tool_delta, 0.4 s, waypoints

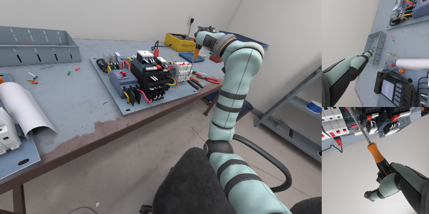R 165 36 495, 9 -32 94, -98 16 15, 4, tips 12 17 106, 19 34 55, 1 33 55. L -369 82 193, -23 96 -15, 27 -8 -96, 24, tips 47 -87 63, 22 -121 81, 4 -126 89. Base. Head -28 15. Camera 316, 16 65 74, 97 -24 0

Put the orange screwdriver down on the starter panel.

R500500500500500500497t501507499i500504495m501504498 L500500500500500500501t501500500i500500500m500497496 B500500500 E500501
